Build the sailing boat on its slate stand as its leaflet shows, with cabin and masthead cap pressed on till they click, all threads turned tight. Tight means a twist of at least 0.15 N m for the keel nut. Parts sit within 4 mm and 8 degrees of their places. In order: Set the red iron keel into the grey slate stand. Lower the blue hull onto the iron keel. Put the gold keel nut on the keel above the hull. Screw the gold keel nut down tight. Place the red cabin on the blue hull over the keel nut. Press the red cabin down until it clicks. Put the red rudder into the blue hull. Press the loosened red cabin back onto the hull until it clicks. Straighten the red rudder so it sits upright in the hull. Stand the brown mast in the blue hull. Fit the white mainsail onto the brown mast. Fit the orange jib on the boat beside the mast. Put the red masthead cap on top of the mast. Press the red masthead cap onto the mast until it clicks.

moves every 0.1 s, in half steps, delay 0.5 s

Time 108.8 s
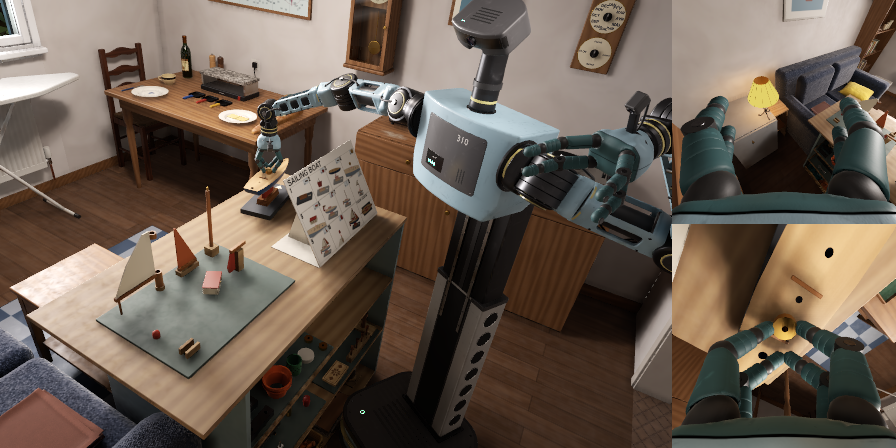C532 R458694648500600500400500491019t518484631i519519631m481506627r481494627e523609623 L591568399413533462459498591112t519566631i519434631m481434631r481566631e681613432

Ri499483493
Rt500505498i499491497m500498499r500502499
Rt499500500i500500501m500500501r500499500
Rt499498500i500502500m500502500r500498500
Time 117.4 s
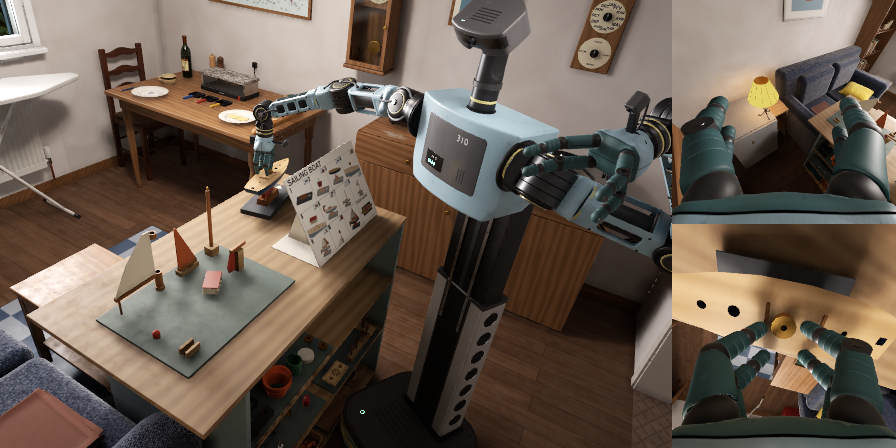C532 R453694643498600500501500400033t518475631i519525631m481524631r481475631e522612622 L591568399413533462459498591112t519566631i519434631m481434631r481566631e681613432

R519498490494370504500
R519498494493374502500
R520500497493380502500
R516500497496404500500
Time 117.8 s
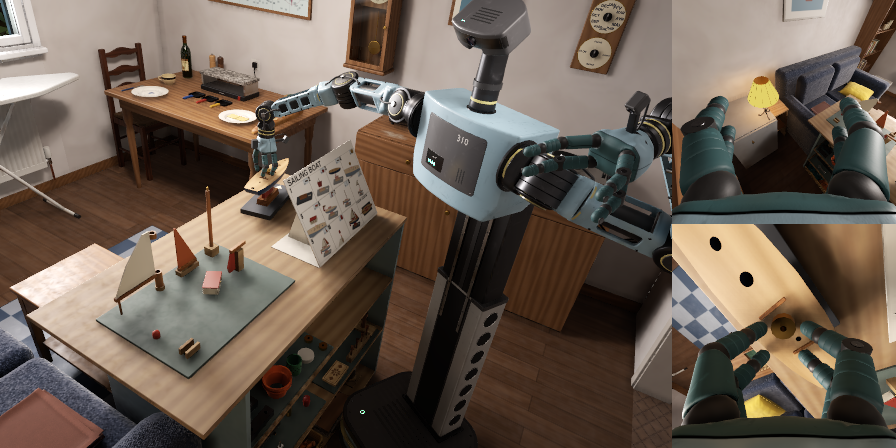C532 R455694640496600496567500426033t518475631i519525631m481525631r481475631e524607623 L591568399413533462459498591112t519566631i519434631m481434631r481566631e681613432

R511500500497440501500
hold
hold
hold
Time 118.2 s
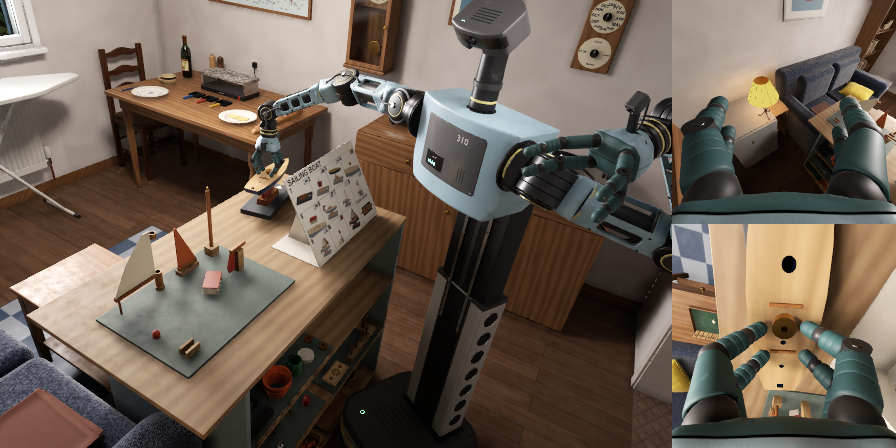C532 R457694639499600492598499480033t518475631i519525631m481525631r481475631e524606624 L591568399413533462459498591112t519566631i519434631m481434631r481566631e681613432

hold
R501500498
R503502499t501505500i500495500m500495500r500505500
Rt501510500i500490500m500490500
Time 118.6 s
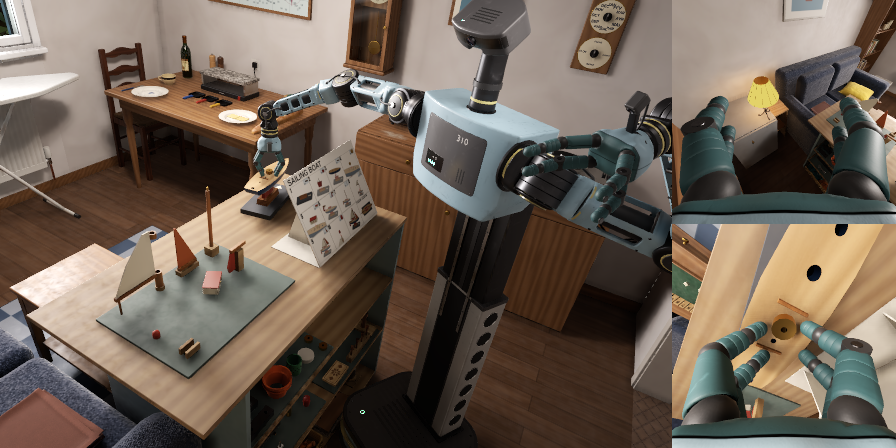C532 R459694639502599490599500514033t518475631i519525631m481525631r481475631e524607624 L591568399413533462459498591112t519566631i519434631m481434631r481566631e681613432

Rt500504500i500496500m500496500r500505500
Rt500499500i500496500m500495500r500505500
Ri500501500m500497500r500505500
Rt500506498i500493498m500493498r500507498
Rt500517494i500478491m500479491r500520491
Rt500526488i500465480m500468481r500531481
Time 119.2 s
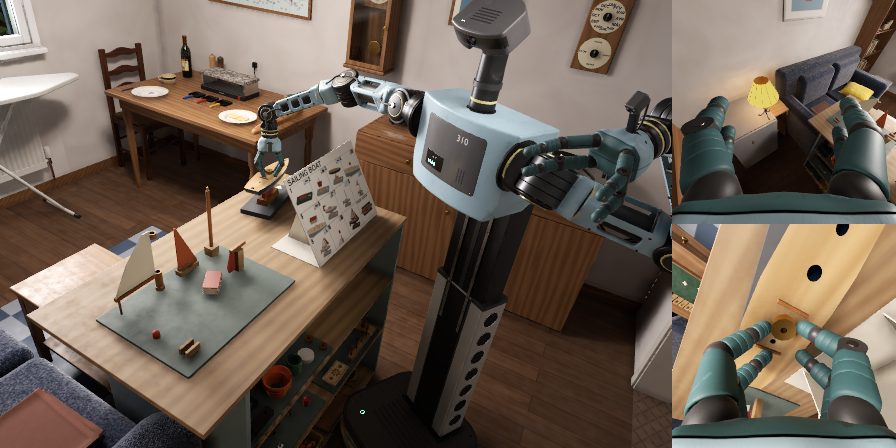C532 R459694639502599490599500514023t519481631i519520631m481519631r481480631e524607624 L591568399413533462459498591112t519566631i519434631m481434631r481566631e681613432

Rt500526487i500462476m500471480r500529480
Rt500526488i500461476m500476484r500524484
hold
hold
